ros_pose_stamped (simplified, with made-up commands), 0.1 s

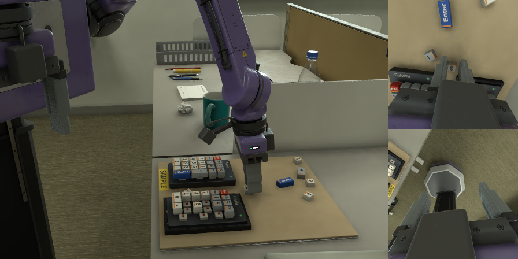R 386 -174 271, 0 0 -100, 0 -100 0, 94. L 495 242 33, 9 8 -99, 62 -78 0, 24. Base. Camera 794 -404 466, -52 75 -40, 82 57 -1
right_pose: {position: {x: 0.3862, y: -0.1745, z: 0.2707}, orientation: {x: -1.000, y: -0.001, z: -0.001, w: 0.001}}
right_gripper: {position: 0.0940}
left_pose: {position: {x: 0.4949, y: 0.2425, z: 0.0332}, orientation: {x: -0.942, y: -0.329, z: -0.057, w: 0.021}}
left_gripper: {position: 0.0241}
base: {forward: 0.0000, left: 0.0000, turn_left: 0.000}

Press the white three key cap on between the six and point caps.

right_pose: {position: {x: 0.3865, y: -0.1747, z: 0.2705}, orientation: {x: -1.000, y: -0.001, z: -0.001, w: 0.001}}
left_pose: {position: {x: 0.4950, y: 0.2424, z: 0.0280}, orientation: {x: -0.941, y: -0.333, z: -0.057, w: 0.021}}
base: {forward: 0.0002, left: 0.0000, turn_left: 0.000}
